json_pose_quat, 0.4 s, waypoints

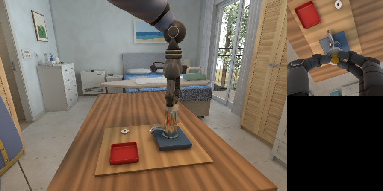R 837 89 995, 0 1 -100, 34 94 1, 16, tips 0 -22 158, 15 16 160, -15 17 160. Base. Camera 699 -468 1197, 5 96 -28, 100 -5 -1
{"arm": {"position": [0.837, 0.089, 0.995], "rotation": [0.000, -0.170, -0.985, -0.003], "gripper": 0.016, "thumb": [0.000, -0.022, 0.158], "index": [0.015, 0.016, 0.160], "middle": [-0.015, 0.017, 0.160]}, "base": [0.000, 0.000, 0.000]}

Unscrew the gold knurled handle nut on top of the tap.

{"arm": {"rotation": [-0.001, 0.255, -0.967, -0.003], "gripper": 0.001, "thumb": [0.000, -0.015, 0.155], "index": [0.015, 0.012, 0.158], "middle": [-0.015, 0.011, 0.157]}}
